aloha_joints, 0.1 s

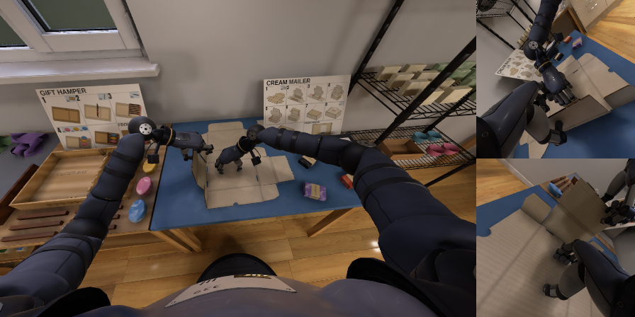R joints 66 25 -88 78 99 -50 -51, 518 -6 17, 1 1 -100, -4 100 1, 59, tips 16 10 124, 21 83 125, 4 84 125, -13 83 122, -27 86 109. L joints 34 28 -26 99 74 -81 -47, 522 106 122, 11 -16 -98, -15 97 -17, 29, tips 16 -17 107, 16 -78 108, 6 -44 74, -10 -40 66, -22 -39 60. Torso joints 664. Base. Head -5 52. Camera 119 -7 609, 62 -5 -79, -9 -100 0
[0.600, 0.493, -0.455, 1.721, 1.293, -1.413, -0.821, 0.30, 0.016, -0.017, 0.107, 0.016, -0.078, 0.108, 0.006, -0.044, 0.074, -0.010, -0.040, 0.066, -0.022, -0.039, 0.060, 1.153, 0.435, -1.533, 1.362, 1.725, -0.880, -0.884, 0.61, 0.016, 0.010, 0.124, 0.021, 0.083, 0.125, 0.004, 0.084, 0.125, -0.013, 0.083, 0.122, -0.027, 0.086, 0.109, 0.664, 0.000, 0.000, 0.000, -0.088, 0.909]

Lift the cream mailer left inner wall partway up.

[0.628, 0.464, -0.475, 1.709, 1.275, -1.413, -0.797, 0.30, 0.017, -0.017, 0.106, 0.016, -0.078, 0.108, 0.006, -0.044, 0.074, -0.010, -0.040, 0.066, -0.021, -0.039, 0.060, 1.120, 0.415, -1.537, 1.312, 1.734, -0.870, -0.933, 0.46, 0.011, 0.020, 0.124, 0.020, 0.088, 0.125, 0.005, 0.084, 0.126, -0.013, 0.083, 0.122, -0.027, 0.085, 0.109, 0.663, 0.000, 0.000, 0.000, -0.087, 0.909]
